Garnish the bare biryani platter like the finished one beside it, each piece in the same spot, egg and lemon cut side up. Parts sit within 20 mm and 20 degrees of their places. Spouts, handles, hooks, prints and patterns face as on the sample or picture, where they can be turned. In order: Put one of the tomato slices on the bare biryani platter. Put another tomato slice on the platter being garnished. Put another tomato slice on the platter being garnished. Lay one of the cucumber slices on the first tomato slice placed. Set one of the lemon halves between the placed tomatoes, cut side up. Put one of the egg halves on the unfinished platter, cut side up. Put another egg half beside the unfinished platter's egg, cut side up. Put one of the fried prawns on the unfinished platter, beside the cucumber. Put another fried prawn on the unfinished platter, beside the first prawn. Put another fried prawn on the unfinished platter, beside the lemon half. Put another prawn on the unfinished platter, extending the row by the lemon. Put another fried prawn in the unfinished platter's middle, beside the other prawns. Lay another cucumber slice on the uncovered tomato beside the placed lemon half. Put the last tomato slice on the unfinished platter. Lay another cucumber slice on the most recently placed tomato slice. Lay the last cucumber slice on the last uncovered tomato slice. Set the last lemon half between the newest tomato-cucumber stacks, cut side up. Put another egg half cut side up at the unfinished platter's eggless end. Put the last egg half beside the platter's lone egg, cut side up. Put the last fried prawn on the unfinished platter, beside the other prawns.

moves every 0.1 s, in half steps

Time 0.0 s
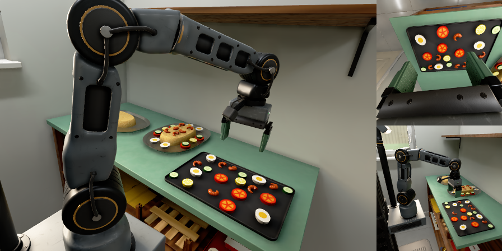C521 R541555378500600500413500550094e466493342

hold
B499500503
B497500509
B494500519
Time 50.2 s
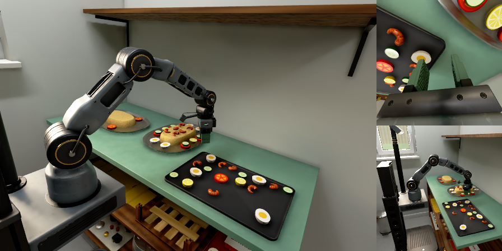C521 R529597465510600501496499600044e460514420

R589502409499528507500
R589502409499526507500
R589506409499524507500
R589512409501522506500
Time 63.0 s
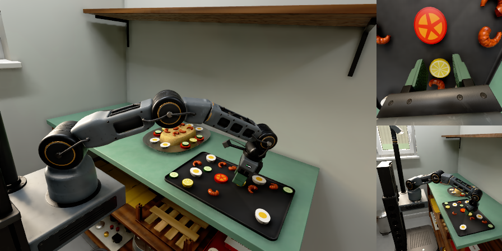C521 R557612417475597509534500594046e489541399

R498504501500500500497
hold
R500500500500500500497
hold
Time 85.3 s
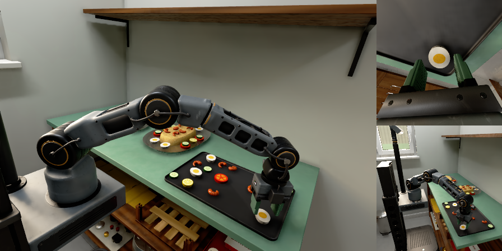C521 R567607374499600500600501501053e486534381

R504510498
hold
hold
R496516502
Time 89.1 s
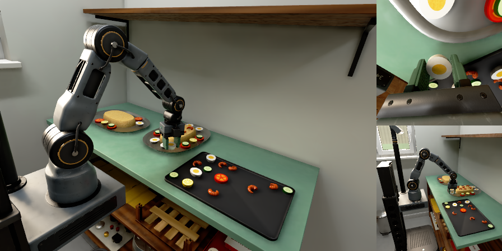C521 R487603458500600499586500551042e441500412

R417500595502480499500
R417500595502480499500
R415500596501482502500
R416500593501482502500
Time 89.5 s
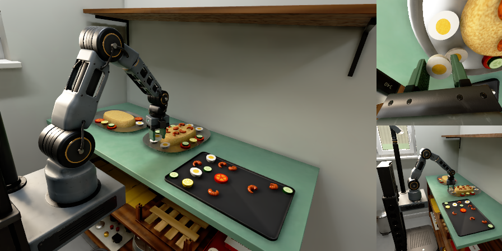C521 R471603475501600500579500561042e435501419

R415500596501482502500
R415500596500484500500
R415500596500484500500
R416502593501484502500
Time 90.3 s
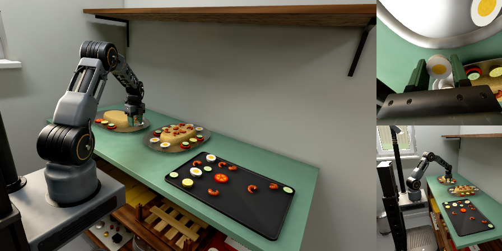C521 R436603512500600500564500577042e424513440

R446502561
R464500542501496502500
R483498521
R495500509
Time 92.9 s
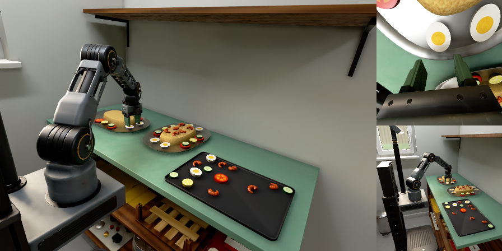C521 R431605516500600500565500576053e424513441

R580490407500524500500
R581496406498528501500
R581498406497530499500
R581500404497532499500
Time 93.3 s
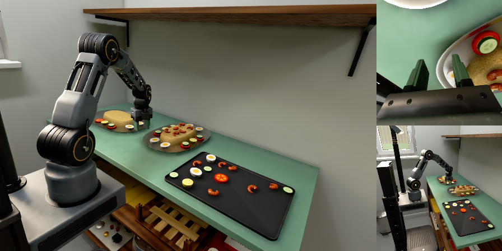C521 R450603495500600500579500561046e430505428

R579500405500532500500
R580500407500534500500
R581500406499534498500
R582500403497536499500
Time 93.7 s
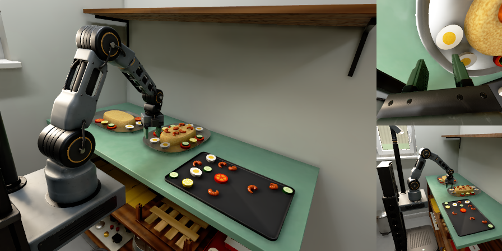C521 R464603478500600501590500544046e434500418

R582500403497536499500
R581500406500538500500
R581500406500536500500
R583500405499536498500
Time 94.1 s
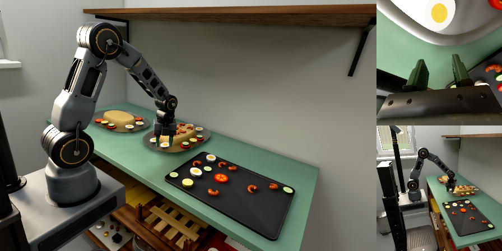C521 R481603458499600501598500519046e438499409

R583500405497536499500
R581500406497536499500
R583500405500534500500
R583500405499534498500
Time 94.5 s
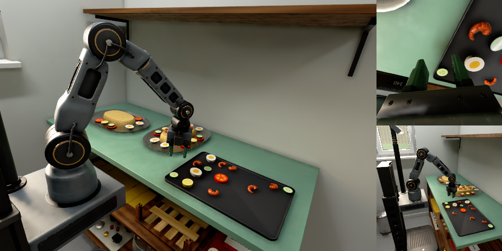C521 R500603436500600501600501491046e444499403

R583502405499532498500
R581504406497530499500
R583506405498526501500
R581508406500524500500
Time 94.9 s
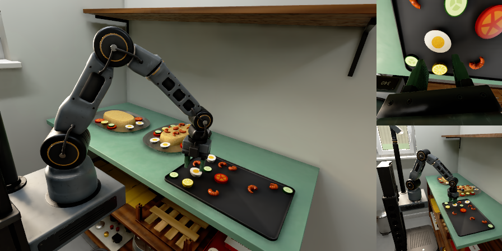C521 R517603417500600500595500470046e453502398

R576514413500522500500
R567520423499518498500
R549526446497512499500
R530528468497506499500
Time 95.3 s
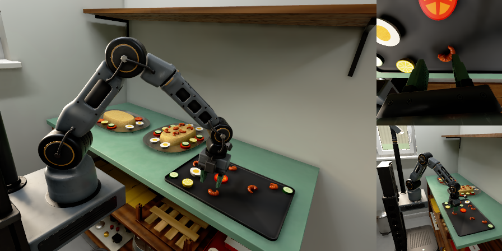C521 R530607401500600500590501457046e462507393

R514520487
hold
hold
hold
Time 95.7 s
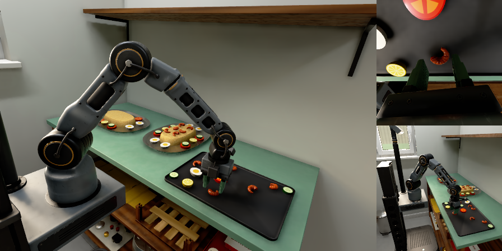C521 R532609400500600500590500457046e464509393

R501516502
R501532502500502500497
R501536502
R500524500
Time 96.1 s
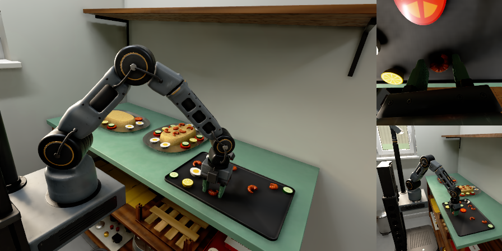C521 R532614400500600500590500456046e467511393

R500512500
R500504500500498500497
hold
R500500500500500500497
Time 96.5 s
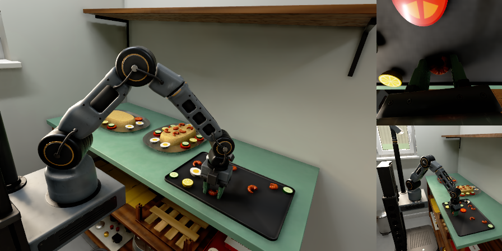C521 R532616400500600500590500457037e468511393

hold
R500500500500500500497
hold
hold
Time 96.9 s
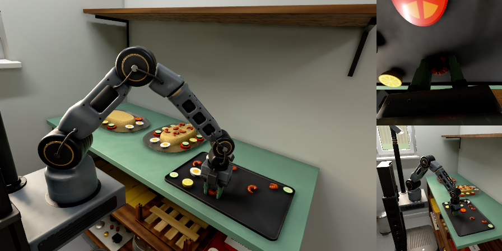C521 R532616400500600500590500456034e468511393

R500500500500500500497
hold
R500500500500500500496
R500500500500500500509
R500500500500500500509
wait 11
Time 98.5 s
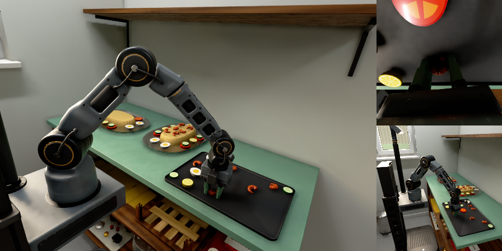C521 R532616400500600500590500456033e468511393

R500480500
R495458504
R483436521500496500500
R464430542500492500500
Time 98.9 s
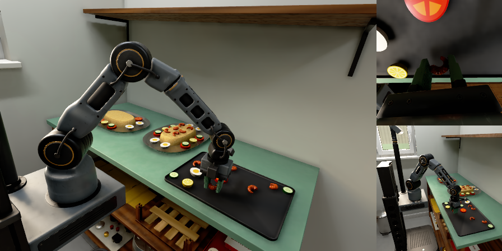C521 R530608401500600500590500457033e463508393

R442440567500488500500
R425458584500486500500
R419478594501486502500
R415492596501484502500
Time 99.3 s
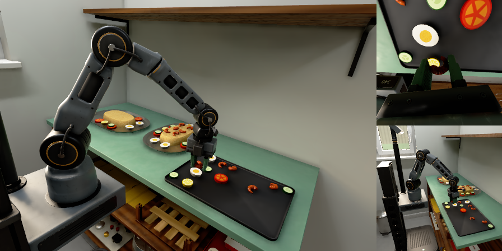C521 R516599418501600499594499466033e450500398

R416498597501482502500
R412500599501480502500
R414500598501478502500
R416502597502478499500
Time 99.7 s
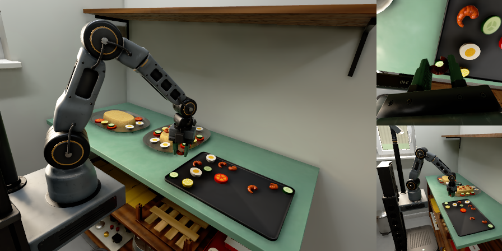C521 R501599435500600499597500477033e441498402

R415502600502478499500
R414502598501478502500
R414500598501476502500
R414500598501476502500
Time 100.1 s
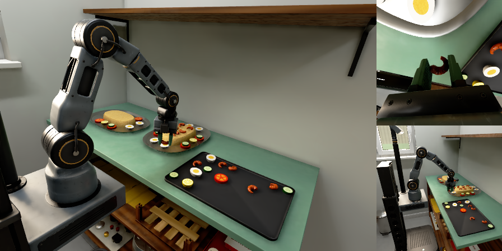C521 R481599457500600500600500495033e435497408

R415502600501476502500
R415502600501476502500
R415502600502476499500
R413500601502476499500
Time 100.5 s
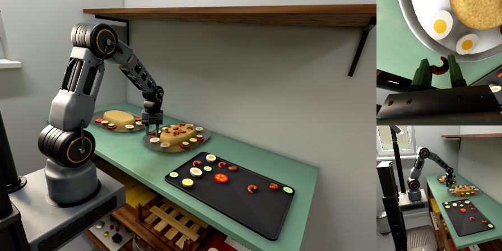C521 R463599477501600500599499512033e432499416

R415502600501478502500
R415502600501478502500
R415502600501478502500
R413502601500478500500
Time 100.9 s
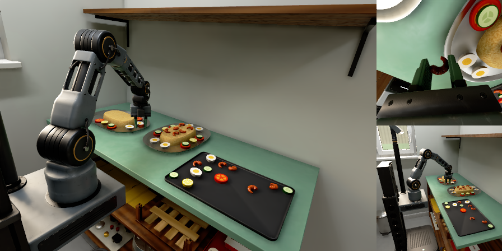C521 R447599495500600500597500526033e427504428

R415502600500480500500
R415502600501482502500
R415502600503482501500
R415502600503484501500
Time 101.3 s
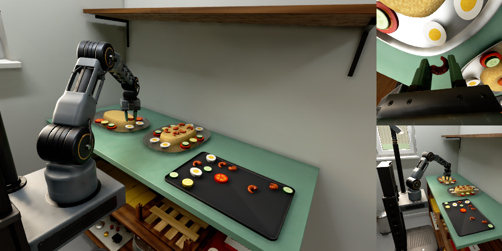C521 R427599518500600500591500541033e421513441

R420502593500486500500
R427502584500488500500
R443502566
R463502544503496501500
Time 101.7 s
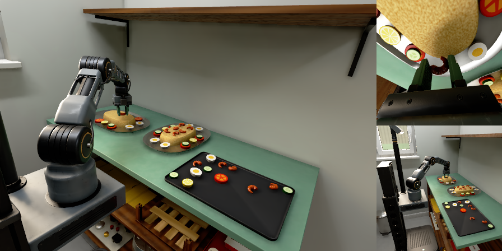C521 R413599533501600499588500548033e415527453

R482502523
hold
hold
hold
hold
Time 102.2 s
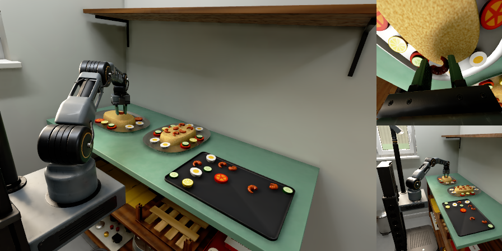C521 R409599537500600500587500549033e414530455

hold
R504514498
R506528498
R504536498
R500530500
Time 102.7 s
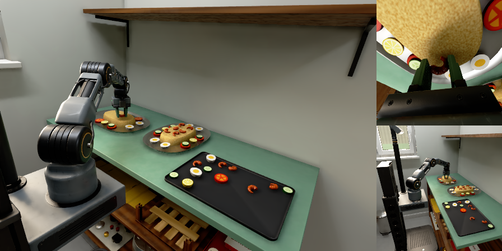C521 R410603537500600500587500549033e414531456

R499520498
R499510498500500500514
R500504500
hold
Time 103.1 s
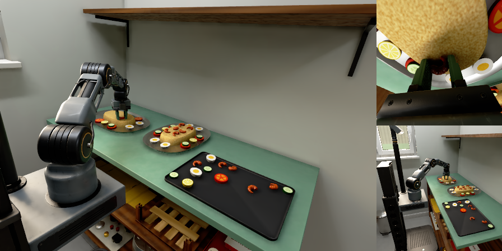C521 R410606537500600500587500549033e414532456

hold
hold
hold
hold
hold
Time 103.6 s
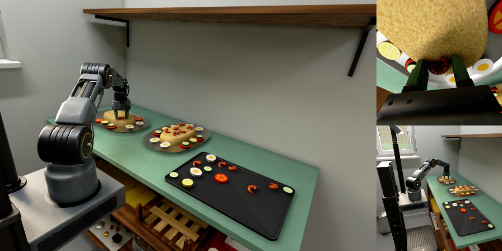C521 R410606537500600500587500549047e414532456

R502480499
R505464496
R527458482
R556466463497500499500
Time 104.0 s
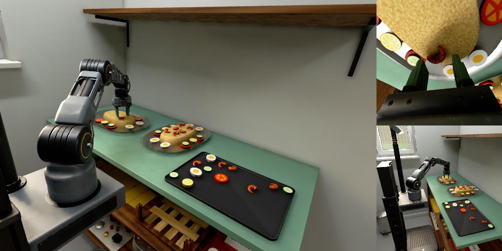C521 R413600535500600500587500549047e415528454

R584476446
R598488434497502499500
R604496429495502498500
R606498428495502498500
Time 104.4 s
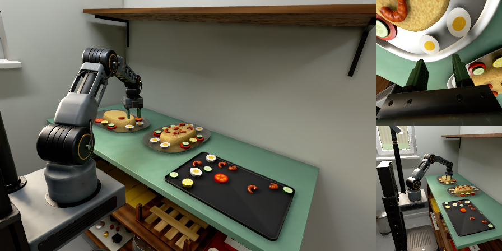C521 R431598523501600498588500548047e423518445

R605498431495502498500
R607498430495502498500
R605500431494502496500
R604500429494504496500
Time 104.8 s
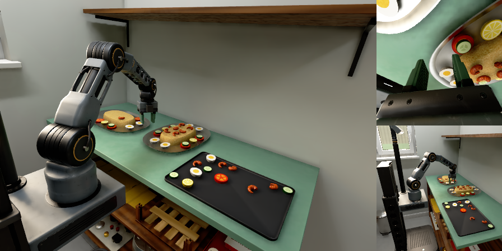C521 R456598507503600494588500547047e431512438

R604498429494504496500
R606498428494504496500
R605498431494502496500
R604498429494502496500
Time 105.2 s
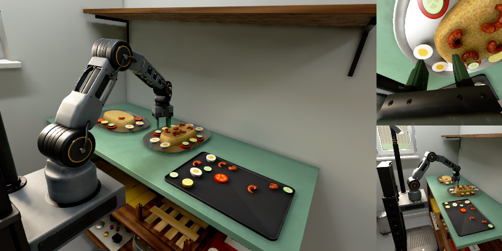C521 R477597492505599491589500545047e439509431

R604500429492502497500
R606500428492504497500
R607500430494504496500
R605498431494504496500
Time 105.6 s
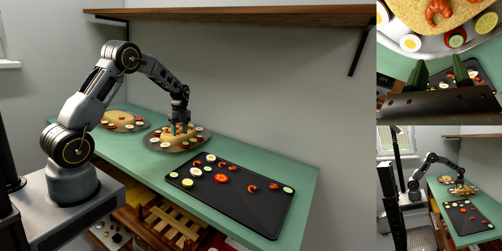C521 R497597479506599486590500543047e447510427

R605498431494502496500
R605498431494502496500
R606500428494504496500
R604500429495504498500
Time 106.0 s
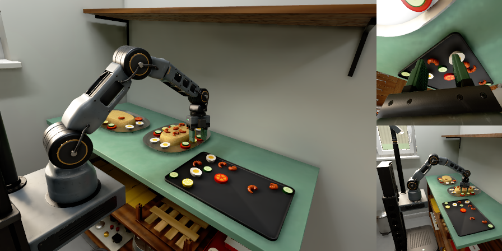C521 R521597463508598482592500540047e457513423

R603502431495502498500
R605504431495502498500
R605510431494502496500
R601518432
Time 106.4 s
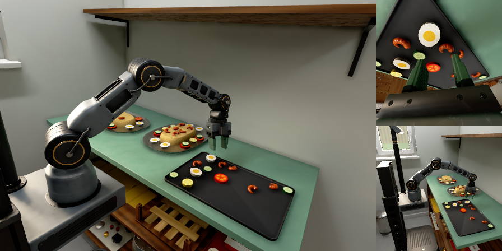C521 R543598449509597478592500539047e468521419

R591530439497502497500
R576542450
R549546468497500499500
R526542484497500499500
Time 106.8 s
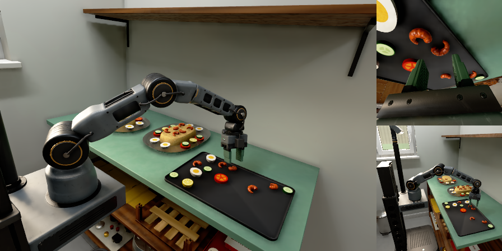C521 R556605440509597477592501538047e479532417

R509524496
hold
hold
hold
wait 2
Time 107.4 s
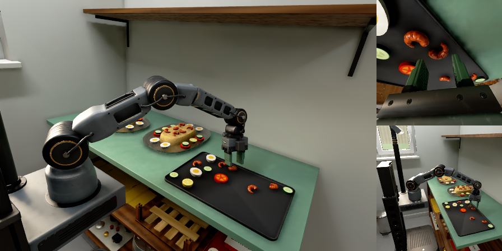C521 R557608439510597476593500538047e480534417

R501516497500504500500
R501532493500506500497
R502536490
R501524493
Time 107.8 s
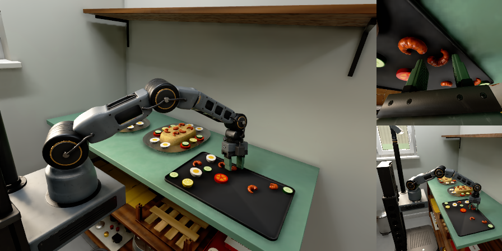C521 R558614438509597476594500535047e481536417

hold
R500504500
R500500500500502500497
hold
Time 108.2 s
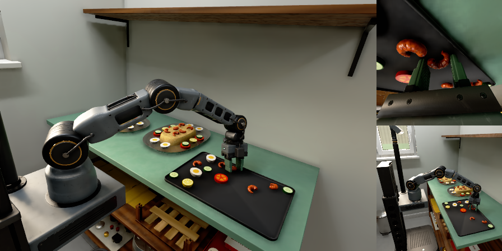C521 R558615438509597476594500535041e482537417

R500500500500500500497
hold
R500498500500500500497
hold
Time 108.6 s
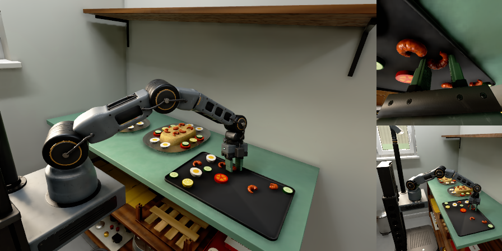C521 R558615438509597476594500535035e482537417

R500500500500500500497
hold
hold
R500482500
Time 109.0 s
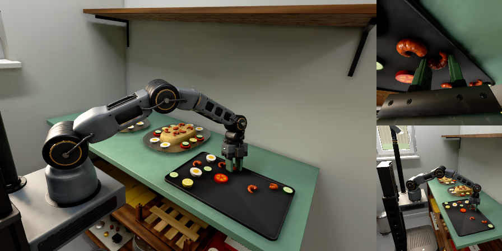C521 R558615438509597476594500535033e482537417

R497460503500498500500
R486434513502494499500
R468424527500488500500
R444428548500484500500
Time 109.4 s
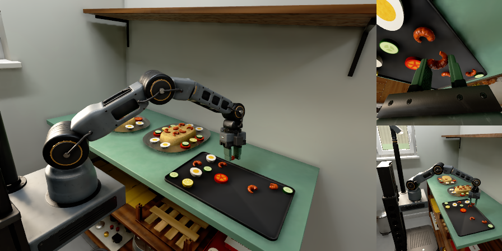C521 R555603440510597476592500539033e477529417

R422444566500480500500
R409468576500476500500
R406484580500474500500
R404496581500472500500
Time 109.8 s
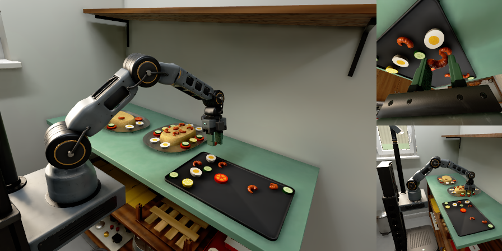C521 R535595457515597479583499556033e465518420

R402498581500470500500
R404500581501468502500
R404500581499466503500
R404500581500466500500
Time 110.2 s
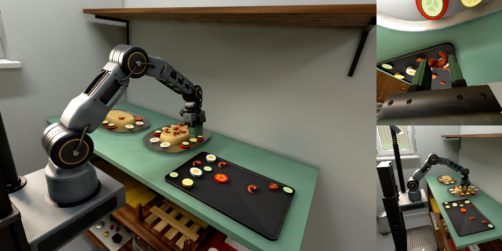C521 R514595474519596482568500574033e454513425

R402500581500464500500
R405500582501464502500
R405500582501464502500
R404500581501464502500
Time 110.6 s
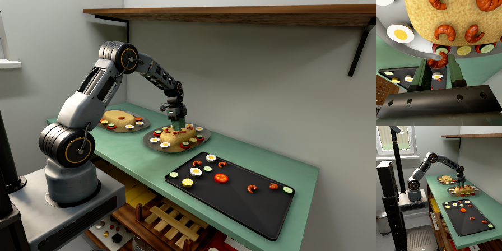C521 R494595491523597488546500589033e444511430

R402500581500464500500
R405502582500464500500
R403502583500464500500
R404500581501464502500
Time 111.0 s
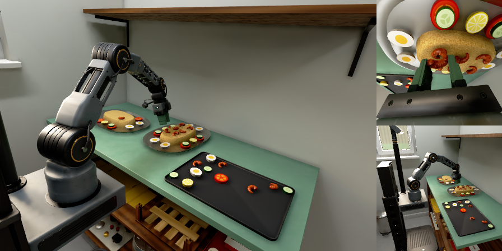C521 R477595505526596493525500597033e436512437

R402500581501464502500
R403500583501466502500
R405500582500468500500
R402500581500470500500
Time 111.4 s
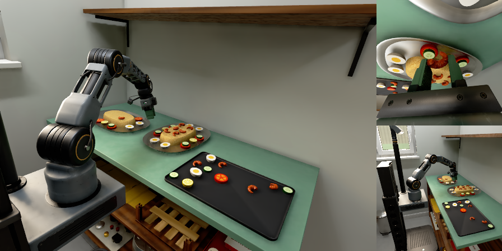C521 R454595524526596500498501600033e428518445

R402500581500472500500
R402502581503474501500
R406504580503474501500
R411506576501478502500
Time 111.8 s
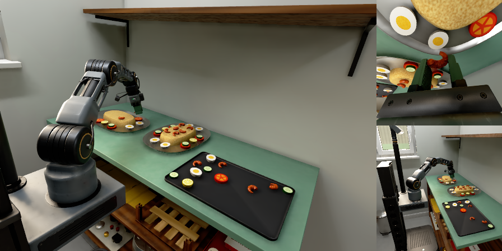C521 R436595539526597505481500598033e420528454

R420508567500484500500
R439510550500488500500
R460510535500492500500
R481506517
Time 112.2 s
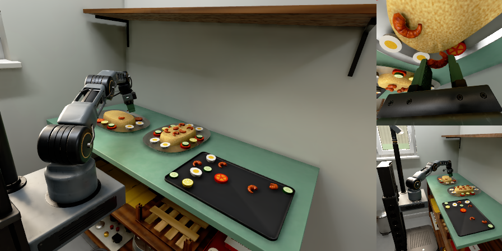C521 R422597550525597507472501596033e414544462

R494504507
hold
hold
R503514501
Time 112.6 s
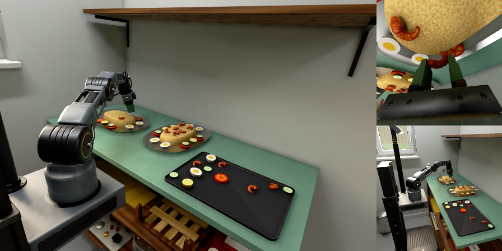C521 R421598551525597507472501596033e414547463

R503528501
R503536501
R500530500
R499520498
